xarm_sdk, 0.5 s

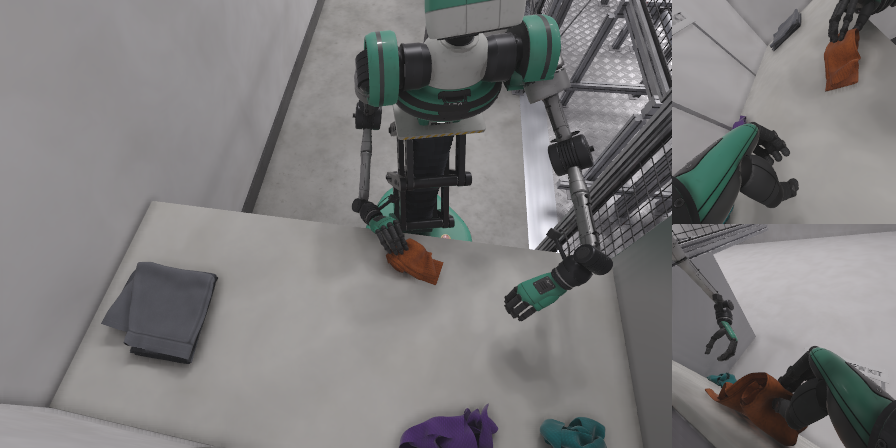R 412 -166 898, 86 42 -28, 25 11 96, 5, tips 14 30 123, 21 50 125, 3 50 127, -13 48 122, -28 49 109. L 618 114 930, 12 -3 -99, -23 97 -6, 34, tips 15 -22 124, 21 -71 125, 4 -71 125, -13 -72 122, -28 -74 109. Base. Camera 908 -317 1950, -49 -4 -87, 5 100 -8
right.set_servo_cartesian([412.3, -166.4, 897.5, 106.1, -0.6, 115.7])
right.set_gripper_position(45)
right.move_thumb(14.0, 29.5, 123.2)
right.move_index(21.5, 49.6, 125.5)
right.move_middle(2.6, 49.5, 127.2)
right.move_ring(-12.9, 47.8, 122.2)
right.move_little(-28.0, 49.1, 109.2)
left.set_servo_cartesian([617.8, 114.0, 930.1, -176.7, 6.4, -166.2])
left.set_gripper_position(302)
left.move_thumb(15.0, -22.3, 124.3)
left.move_index(21.1, -71.3, 125.5)
left.move_middle(3.9, -71.4, 125.1)
left.move_ring(-12.6, -71.8, 122.0)
left.move_little(-28.0, -73.8, 109.3)
base.move(0.0, 0.0, 0.0)

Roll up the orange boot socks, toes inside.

right.set_servo_cartesian([407.3, -170.1, 895.2, 106.6, -0.7, 115.7])
right.set_gripper_position(0)
right.move_thumb(19.8, 65.8, 106.8)
right.move_index(17.7, 26.9, 113.7)
right.move_middle(5.5, 35.8, 119.1)
right.move_ring(-12.7, 47.2, 121.9)
right.move_little(-27.8, 49.6, 109.2)
left.set_servo_cartesian([617.7, 114.0, 930.0, -176.7, 6.4, -166.2])
left.set_gripper_position(301)
left.move_thumb(14.9, -22.4, 124.3)
left.move_index(21.4, -71.8, 125.0)
left.move_middle(3.9, -72.4, 124.7)
left.move_ring(-12.6, -71.9, 122.0)
left.move_little(-27.9, -73.8, 109.2)
base.move(-0.3, -0.1, 0.0)
